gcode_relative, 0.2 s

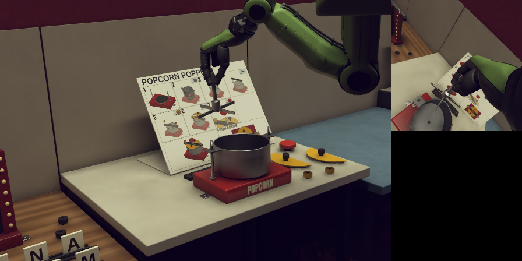R 405 -246 288, 10 -7 -99, 95 -30 12, 0, tips 14 41 123, 25 54 125, 5 47 123, -10 43 56. Base. Camera 44 966 528, 31 -91 -28, -95 -31 -5

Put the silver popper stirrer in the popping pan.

G91 G1 X-13.6 Y-12.1 Z-13.1 A-0.8 B-1.8 C0.7 S0.4
